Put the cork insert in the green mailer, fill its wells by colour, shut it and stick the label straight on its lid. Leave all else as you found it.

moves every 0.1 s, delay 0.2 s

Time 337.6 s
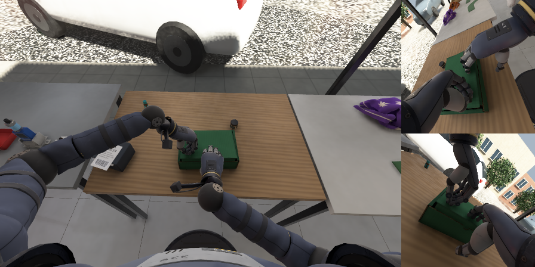C554 R503656325503594534508466594081t515499624i521595625m504596625r487595621l472595607e569633245 L484653336495599484406489467000t516454620i521446621m504446622r487442621l472439609e398597296 E500554

hold
Rm501476502
Ri501500501
hold
hold
hold
Ri500499500
Rm501475501
hold
hold
hold
hold
Ri499499500
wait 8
Ri501500500
hold
hold
hold
hold
hold
hold
hold
Ri500499501
hold
hold
hold
Ri499499500
hold
Ri500500499
hold
Rm502475501
Ri500499500
hold
hold
R501520501m501475501 L492519497
R501511501 L492510497
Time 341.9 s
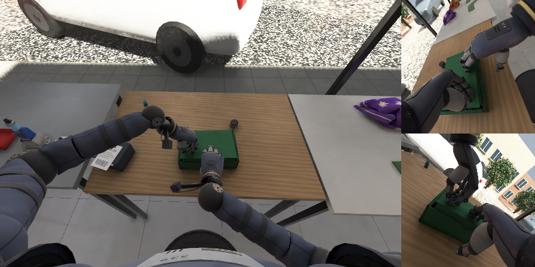C554 R503656325503594534508466594081t515499624i521595625m504596625r487595621l472595607e569633245 L484653336495599484406489467000t516454620i521446621m504446622r487442621l472439609e397597296 E500554

R501501502 L493499497t501494498
R500493500t500504500i500495500m499485500r500495500l500496502 L494489499
R499489498496499501500t500511500i500487500m498488498r500487500l500488502 L501479508501500501500t501497499i500502500
R500492498t500511500i500487500m499492498r500487500 L504483510t501498500
R502497500t500511500i500487500r500488500l500489500 Lt500511504i500498502m500498502
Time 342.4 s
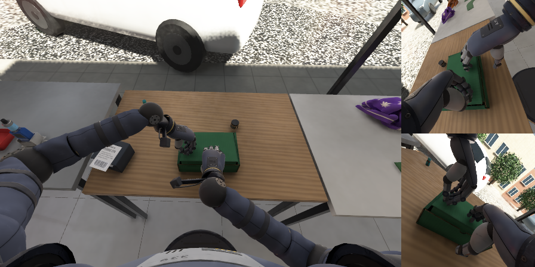C555 R504653322503596527507473596073t515500625i521593625m505582627r487594621l472594607e568633243 L482650333492598481406486468000t515453620i521443623m504444624r487442621l472439609e396595293 E500554

R501500501500500501500t500510500i500495500m500497500r500495500l500496500
Rt500508500i500495500r500495500l500496500 L500502500m500498501
Rt500503500r500496500
Ri500499500l500498500
R501500500i500499500r500499500 L501500500
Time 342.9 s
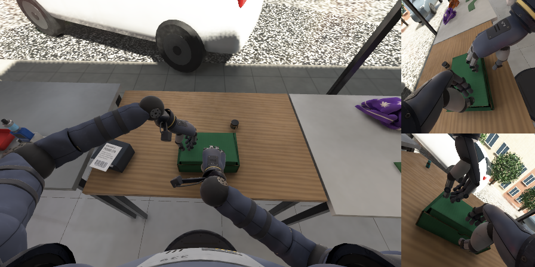C554 R504651322501596527507473596043t515517625i521576625m504575625r487578621l472579609e568633244 L483645336492598482406486468007t515464624i521441625m504442625r487441621l472439609e398594295 E500554

R501500500503499500500t500503500i500499500m500499500r500499500 L505500506501500500500
R500501499506498500500t500509499i500496500m500498500 L511500515503500499500
R500502498510496501500t500502500i500499500m500501500 L519501526505501498500
R501501497515494502500t500499500i500501500m500501500 L526501536506501497500
R501501497517493502500 L531501541507501496500
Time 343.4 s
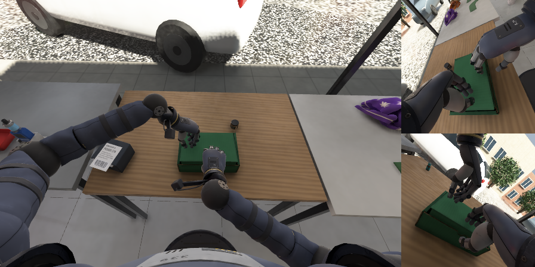C554 R504650322500594533505467594037t515522624i521573625m504574625r487575621l472578609e570633243 L487645340493599485406488467008t515464624i521441625m504442625r487441621l472439609e400594297 E500554

R502502497517493501500 L532501541508501496500
R501502497518493501500e521493493 L529505540507501497500
R500502497518493502500 L524510539506500498500
R501503499517493502500 L515518530505500498500
R501503499517493502500 L506525518
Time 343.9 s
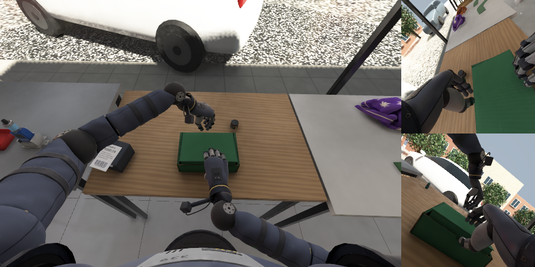C554 R504650322493581559495441581041t515519624i521575625m504575625r487575621l472578609e581630237 L502646361498600496405497469008t515464624i521441625m504442625r487441621l472439609e419594306 E500554

R500502498516494501500 L500528506
R500502498513495501500 L499524499
R500501503508497501500 L499517494
R500501508 L500509492
R500500508501500500500 L499505493
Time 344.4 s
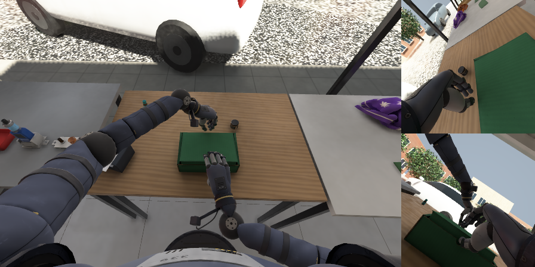C554 R504650322483559579488419557041t515519624i521575625m504575625r487575621l472578609e588627236 L506659369500600500405500469008t515464624i521441625m504442625r487441621l472439609e430598306 E500554

hold
hold
Lt501502500
hold
R500500502 L500500499498500500500
R500500506 L500501500496500500500t502503501
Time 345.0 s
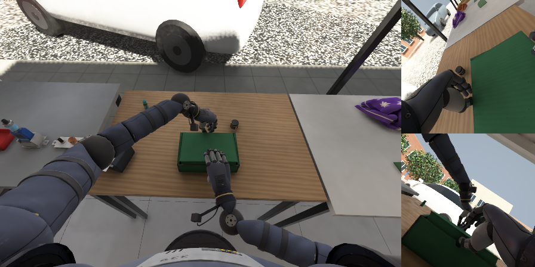C554 R504650324483557580488418556041t515519624i521575625m504575625r487575621l472578609e587627238 L506661367500600500405500469006t514463624i521441625m504442625r487441621l472439609e429599305 E500554

R501500508 L500501501492500500500
R501499508 L501501501489500500500
R502498508 L501501500488499501500
R502496509 L501500500488499501500t502502501
R501492509t499503500 L501501500489500500500t504502501
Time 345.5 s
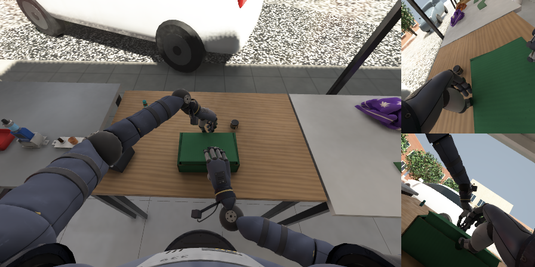C554 R504650327482558580488418556043t515517625i521575625m504575625r487575621l472578609e587627239 L506661367500599487405495469008t513465624i521441625m504442625r487441621l472439609e434597307 E500554

R501488507e503498507 L501501499492500500500t505502501i500501500
R501486507t498508499 L501500498496500500500t506502501
R501485507t498510499
R501485508t498511499 L501500497t507502501
R501486509t498511499 Lt508503501
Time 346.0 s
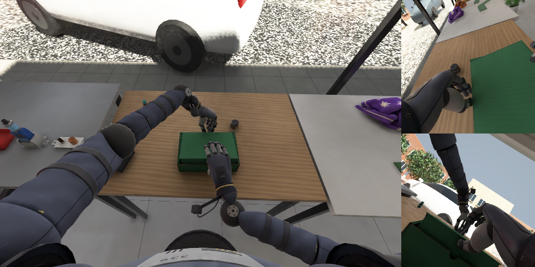C554 R504645329482558579488419557047t516513625i521575625m504575625r487575621l472578609e588626241 L506661367499596473405491469008t512464624i521441626m504442625r487441621l472439609e444593309 E500554

R501486509t498510499
R501486509 Lt509503501i501502499
R501487510
R501488510 Lt510503500
R501488511 L502500498
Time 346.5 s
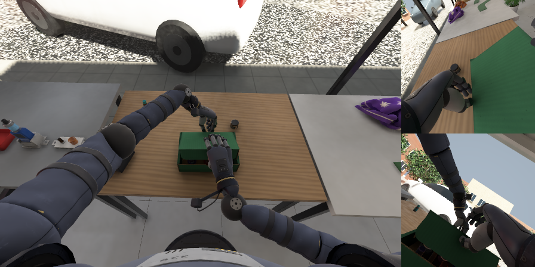C554 R504637331482558579488419557039t515521624i521575625m504575625r487575621l472578609e589626243 L506661367499596474405491469008t512464624i521441626m504442625r487441621l472439609e444593309 E500554

R501488511t498500501 L502500499t510503500
R501489508t498497501 L501499500t510502501
R501490503t498495501 Lt510502501
R500489498t499494501
R500488495t499494501 Li499499500
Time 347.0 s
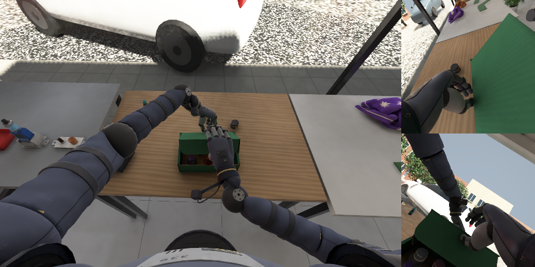C554 R505630335483558580488418556034t515526624i521575625m504575625r487575621l472578609e588626246 L506661367499596473405491469009t515466624i522442625m504442625r487441621l472439609e445593309 E500554

R500489490e504498499 Lt506500500
R500490484t501497500 L501500499t504500500
R500492482t501499500 Lt501499500
R500495482 Lt500499500
R500497488t501501500 Lt498499500
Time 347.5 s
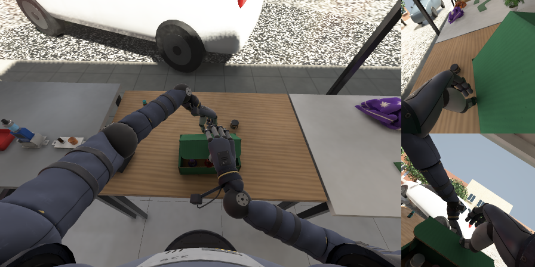C554 R505624330483557580488418556041t513519625i521575625m504575625r487575621l472578609e590625244 L506661367499596473405491469010t522467625i521442625m504442625r487441621l472439609e445593309 E500554

Lt497498500
R500500500 Lt496498500
Lt496499500
Rt500498500i500501500m500502500r500502500l500501500
R502500494498500499500i500502500l500502500 L497496504t498500500
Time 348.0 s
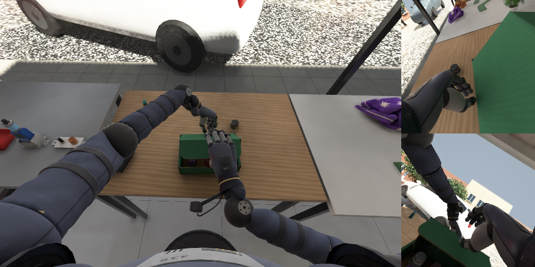C554 R505622326483557580488418556041t515519625i521575625m504575625r487575621l472578609e590625241 L506661367499596473405490469008t518465625i521442625m504442625r487441621l472439609e445593309 E500554

R506500487495500497500 L492490509
R510503480492500495500t500494500i500506500m500506500r500506500l501505500 L481487509502501497500
R512507474489500494500m500505500e512494489 L467489504504501493500
R509515473489502494500l500504500e509496486 L456490497506501489500e439515487
R506525475491503496500e503498482 L451489490508502487500
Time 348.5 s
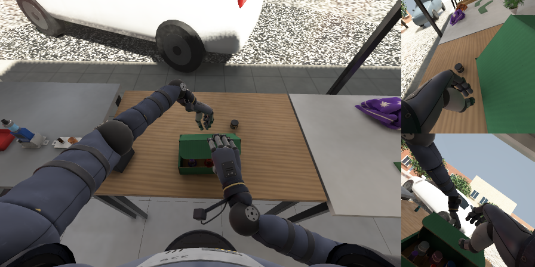C554 R508624319486565574484424563050t514515625i521579625m504579625r487580621l472582609e592624238 L500657370502597475405494470008t515465625i521442625m504442625r487441621l472439609e442591310 E500554

R504530476493504497500e500499480 L450488484509502486500
R505533478493504497500 L452488480509502486500
R505534485493505498500 L458490474509502486500
R504535495494506499500 L466495467509502485500
R501534506496507500500 L475505460509502485500
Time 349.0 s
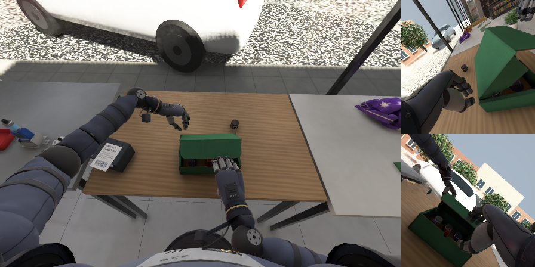C554 R512639305495577563483437576055t514512625i521582625m504582625r487582621l472584609e595623229 L475650364525596490406522474008t515465625i521442625m504442625r487441621l472439609e409600297 E500554

R500533513498507501500e486508504 L484514455509502485500
R500527518498507501500 L492522454509502485500
R500519520498507500500 L497527457509502486500
R500514521498508500500 L503525468506501489500
R500511522497508500500 L509518481503501494500e506511484
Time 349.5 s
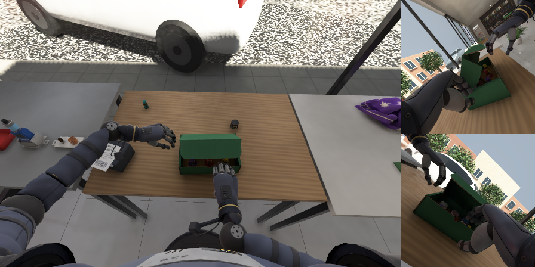C554 R513655309501581559493441581055t514512625i521582625m504582625r487582621l472584609e589626228 L466654344549587504414548483008t515465625i521442625m504442625r487441621l472439609e391610270 E500554

R499509519498506498500 L509511492501501497500e505505496
R499510514500503495500
R500510510500501493500 L501501500500500500500
R500509507500501493500
R499506504
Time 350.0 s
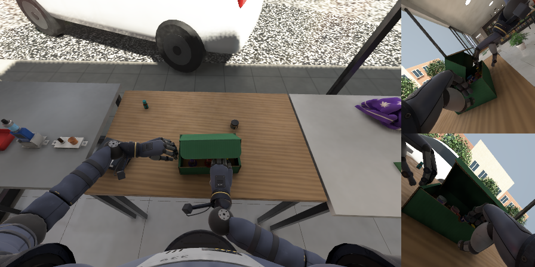C554 R513662320511582556501444583055t514512625i521582625m504582625r487582621l472584609e579631233 L468663334558581509420559488008t515465625i521442625m504442625r487441621l472439609e393616261 E500554

R499502501500500498500
hold
hold
R501504502501500500500 L502500500
R501508505502499499500 L504500500
